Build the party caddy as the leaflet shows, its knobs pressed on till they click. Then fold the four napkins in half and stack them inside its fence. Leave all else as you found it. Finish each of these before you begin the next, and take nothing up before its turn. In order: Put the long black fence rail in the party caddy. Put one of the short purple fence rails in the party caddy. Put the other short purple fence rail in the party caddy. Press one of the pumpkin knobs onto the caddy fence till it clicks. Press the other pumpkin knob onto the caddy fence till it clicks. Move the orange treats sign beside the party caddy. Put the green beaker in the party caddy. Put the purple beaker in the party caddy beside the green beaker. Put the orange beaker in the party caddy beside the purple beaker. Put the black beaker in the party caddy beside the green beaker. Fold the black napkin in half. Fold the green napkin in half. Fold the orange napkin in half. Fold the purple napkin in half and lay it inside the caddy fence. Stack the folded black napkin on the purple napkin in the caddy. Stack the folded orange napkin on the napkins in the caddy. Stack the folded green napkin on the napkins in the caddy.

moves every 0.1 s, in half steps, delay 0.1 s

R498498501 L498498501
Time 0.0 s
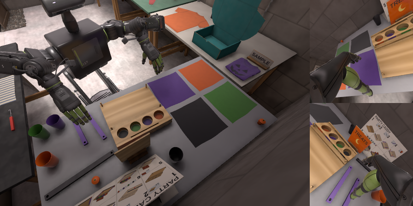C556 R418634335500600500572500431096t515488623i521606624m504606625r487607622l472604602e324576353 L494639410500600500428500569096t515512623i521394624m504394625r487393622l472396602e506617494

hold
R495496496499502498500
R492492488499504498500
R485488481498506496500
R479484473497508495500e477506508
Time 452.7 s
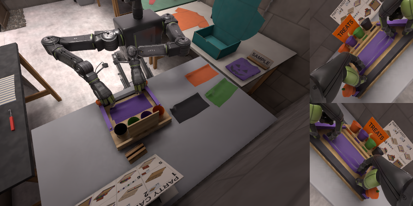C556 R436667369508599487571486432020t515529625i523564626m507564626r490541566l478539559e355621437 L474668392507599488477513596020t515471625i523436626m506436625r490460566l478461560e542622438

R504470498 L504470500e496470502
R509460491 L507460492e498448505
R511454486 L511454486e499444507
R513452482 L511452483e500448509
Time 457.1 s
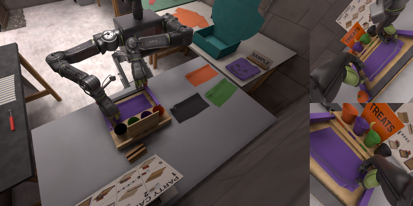C556 R445671352494599511569512429018t515530625i523563626m507563625r490541566l478539559e370627408 L477654389507599488476513596020t515471625i523436626m506436625r490460566l478461560e543607440

R507500496m500501500
R505500497i501501500
R504500495
R506498495m499502500
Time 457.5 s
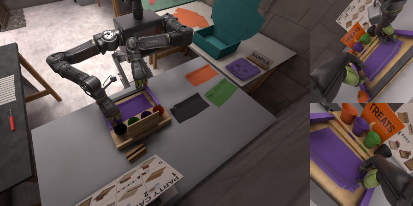C556 R446671351494599511569512429017t515530625i523562625m507562625r490541566l478539559e371628407 L477654389507599488476513596020t515471625i523436626m506436625r490460566l478461560e543607440

R507498496
Rm500502501
Ri500502501
hold
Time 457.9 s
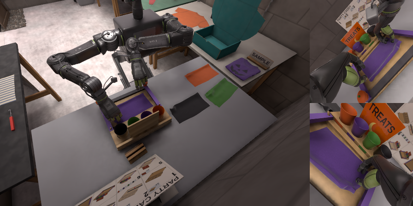C556 R447671350494599511569512429018t515530625i524562625m506564625r490541566l478539559e372628405 L477654389507599488476513596020t515471625i523436626m506436625r490460566l478461560e543608440

R501500502
Ri500502500
hold
R501494502 L505496497
R501486502497498499500 L510494493501498502500
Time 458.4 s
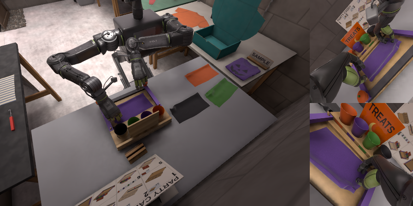C556 R447671350494599510569512429018t515530625i524563625m506563625r490541566l478539559e372628406 L477654389507599488477513596020t515471625i523436626m506436625r490460566l478461560e543608440

R504472503495496498500 L516492487504498503500
R503458505494494497500i500499500m500499500 L523490484505498502500
R505452506493494495500 L528488481506498503500
R509454509491494496500t500495500i500504500m500504500 L533490481505498504500t500505500i500495500m500495500e517490507
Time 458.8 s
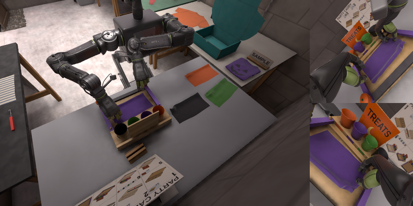C556 R447666350495600508571509430019t515530625i524565626m506564626r490541566l478539559e371627406 L480653386506599491475511596020t515471625i523436626m506436625r490460566l478461560e545608441

R524460517494496497500t500489500i500510500m500511500 L544492489504498503500t500510500i500490500m500490500e529486512
R542466524494498497500 L556492500504498503500
R558474529494498497500i500506500 L567496508
R565478534494500497500 L574500513504500503500
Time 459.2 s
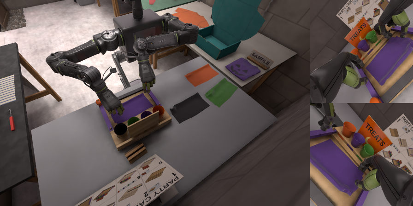C556 R452658353498600502574503432036t515522625i524572626m506573626r490541566l478539559e372627405 L489652383504600494473507596036t515479625i523427626m506427625r490460566l478461560e552606443

R570482536495500496500 L579500518
R575484536495500496500 L581500521503500501500
R582488536496500497500 L584502524e567504542
R587492538 L586506527e571504551
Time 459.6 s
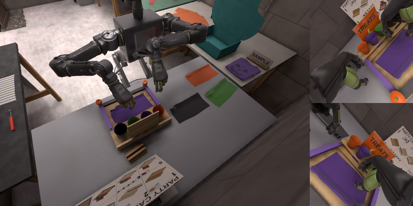C556 R467655360501600498574498432040t515519625i524574626m506575626r490541566l478539559e379628399 L506652386502600496473504596040t515481625i523426626m506426625r490460566l478461560e566608450

R591496536e571500450 L590506530e569508554
R593498535e577498453 L594508533e567514560
R592500533499500498500 L592506533e562514563
R589500533 L588506531e556514564
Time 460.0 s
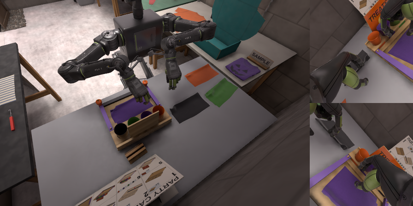C556 R486654367501600497574498432040t515519625i524574626m506575626r490541566l478539559e394628388 L525654392502600496473504596040t515481625i523426626m506426625r490460566l478461560e581610462

R589502528 L585508526e552516565
R588506522 L585512521503498501500e542518559
R581510508501500502500 L579514509504498503500e532518549
R573514494504500503500 L571514494504496503500e519514533
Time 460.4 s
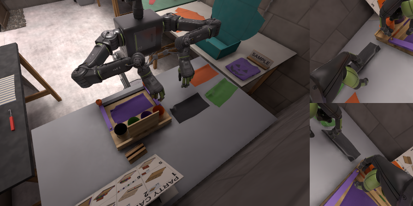C556 R506655373502600497574497432040t515519625i524574626m506575626r490541566l478539559e413628381 L544656398502600497473503596040t515481625i523426626m506426625r490460566l478461560e593614476

R569516485504502503500 L564516485504496503500
R562518481503502501500 L561518482504496503500
R555520480503502501500 L553520481504496503500
R548524480 L545522483503496501500
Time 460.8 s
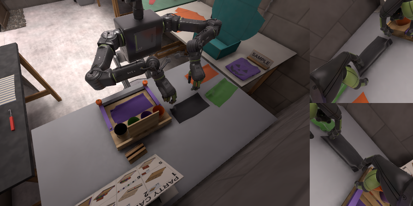C556 R521659370499600500573501432040t515519625i524574626m506575626r490541566l478539559e429630379 L559660395499600500470500596040t515481625i523426626m506426625r490460566l478461560e596617482

R536526482500500500500 L532526483
R521528484 L520528483500498500500
R513530486 L512528485
R511528486 L511526486
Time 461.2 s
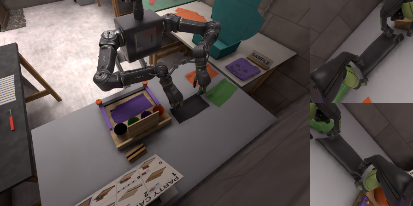C556 R529665366498600501573502431040t515519625i524574626m506575626r490541566l478539559e437632379 L566666391499600502468498595040t515481625i523426626m506426625r490460566l478461560e596621482

R508518489 L506520490
R504510495500500500500 L503512494
R500504500
hold
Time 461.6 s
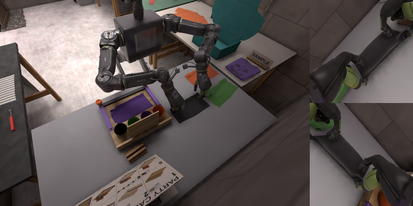C556 R531670364498600502573502431040t515519625i524574626m506575626r490541566l478539559e438635379 L568671388499600502468498595040t515481625i523426626m506426625r490460566l478461560e596623480

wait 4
R498496501 L498498501
hold
hold
hold
R498500501
R498502501 L496502502
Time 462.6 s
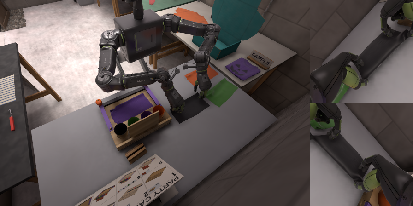C556 R531670363498600502573502431040t515519625i524574626m506575626r490541566l478539559e438635379 L568671388499600502468498595040t515481625i523426626m506426625r490460566l478461560e596624480

R496504502 L496506502
R497508504 L499508503
R499510503 L499510503
R499512503 L499512503
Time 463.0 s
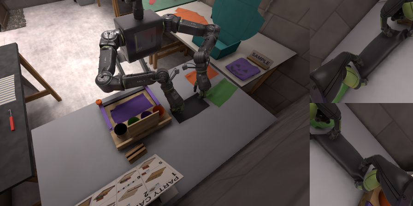C556 R531671363498600502573502431040t515519625i524574626m506575626r490541566l478539559e438636379 L568672388499600502468498595040t515481625i523426626m506426625r490460566l478461560e596624480

R499512503e500498500 L498512501
R498510501e496498500 L498510501
R498504501 L498506501
L499504503
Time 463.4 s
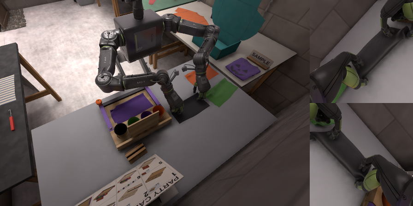C556 R531674364498600501573502431040t515519625i524574626m506575626r490541566l478539559e437636379 L568675388499600502468498595040t515481625i523426626m506426625r490460566l478461560e596625480

R499500503
hold
L498498501
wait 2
R498500501 L498500501
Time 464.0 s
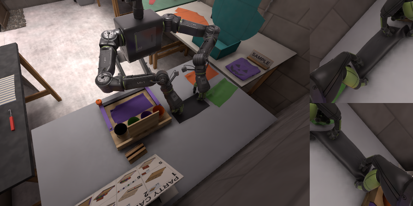C556 R531674364498600502573502431040t515519625i524574626m506575626r490541566l478539559e437636380 L568676389499600502468498595040t515481625i523426626m506426625r490460566l478461560e596626480

hold
R498502501 L499502503
L499502503
R499500503
